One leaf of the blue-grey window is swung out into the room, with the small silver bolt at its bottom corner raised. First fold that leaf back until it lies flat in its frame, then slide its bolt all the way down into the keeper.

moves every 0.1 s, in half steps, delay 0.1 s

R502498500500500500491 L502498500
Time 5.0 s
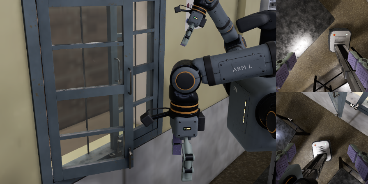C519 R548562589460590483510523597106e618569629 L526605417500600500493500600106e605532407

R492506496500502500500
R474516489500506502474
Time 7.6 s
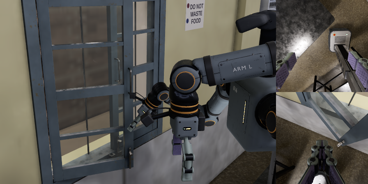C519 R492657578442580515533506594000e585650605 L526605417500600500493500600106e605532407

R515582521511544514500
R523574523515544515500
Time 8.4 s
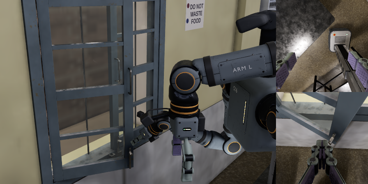C519 R496676583444569546564500577000e603666565 L526605416500600500493500600106e605532407

hold
R502500502500502500500
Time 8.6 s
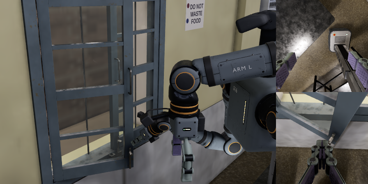C519 R496676583444568547564500577000e604666564 L526605416500600500493500600106e605532407

hold
hold
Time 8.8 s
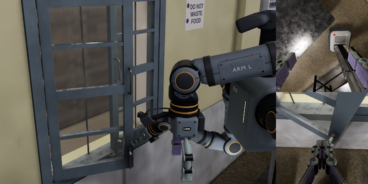C519 R496676583444568547565500576000e604666564 L526605416500600500493500600106e605532407

R502498500
R502498504
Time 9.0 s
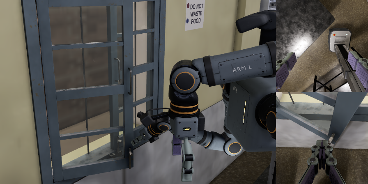C519 R496676583444568547565500576000e604666563 L526605416500600500493500600106e605532407

R497496524
R492496548
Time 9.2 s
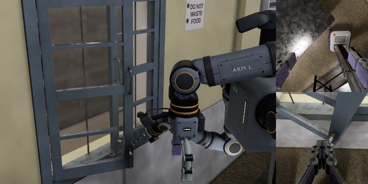C519 R496676583444568547565500576000e604666563 L526605416500600500493500600106e605532407

R485494567
R481496575
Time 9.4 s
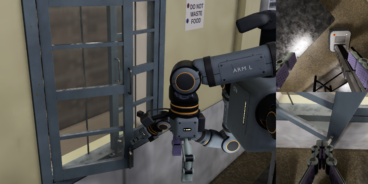C519 R495676587444568548565500576000e603666569 L526606416500600500493500600106e605532407

R481496571
R483496563
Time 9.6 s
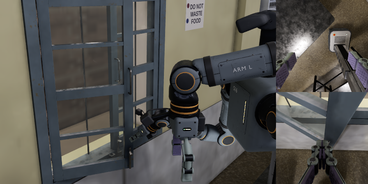C519 R493676593444568547565500576000e601663580 L526605416500600500493500600106e605532407

R486496555
R484496555
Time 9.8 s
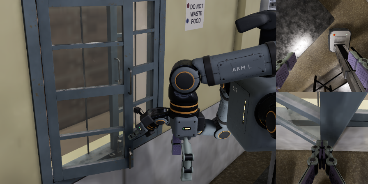C519 R492676598444568547565500576000e599660590 L526605417500600500493500600106e605532407

R477496563
R471498575
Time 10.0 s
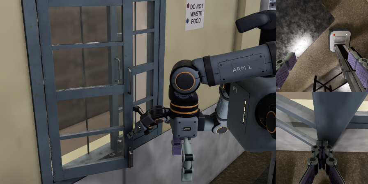C519 R491675602444568547565500576000e598657597 L526605416500600500493500600106e605532407

R465498583
R460498586
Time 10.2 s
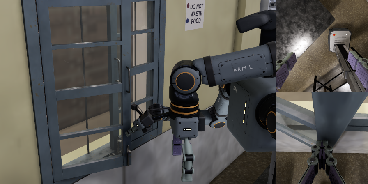C519 R488675608444568547565500576000e596652604 L526605416500600500493500600106e605532407

R458496586
R454496584
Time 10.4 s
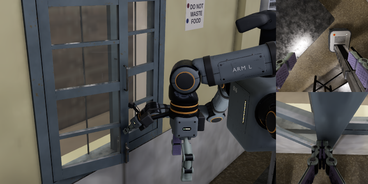C519 R484676615445569547565500576000e594648610 L526605417500600500493500600106e605532407

R453496580
R449496578
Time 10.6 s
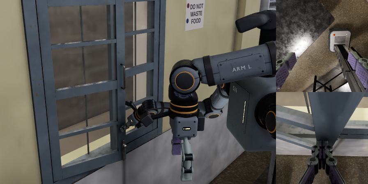C519 R481676621445569547565500576000e592644613 L526605417500600500493500600106e605532407

R449496572
R449496566
